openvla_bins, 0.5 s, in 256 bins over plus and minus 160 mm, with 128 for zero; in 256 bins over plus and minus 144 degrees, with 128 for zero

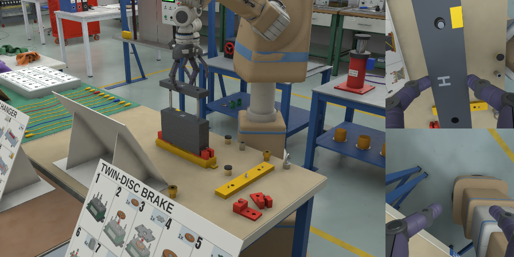R 3 -260 1986, 1 91 40, 100 1 -6, 64, tips 0 -19 146, 0 62 147. L -30 -153 1429, -1 91 41, 77 -25 58, 43, tips 0 29 145, 0 -31 147. Base. Camera 1510, -1 -91 -40

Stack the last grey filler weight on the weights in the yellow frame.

128 128 128 128 128 128 130 128 128 128 128 128 128 128 144 134 128 128 128 58 128 128 128 128 128 128 128 128 128
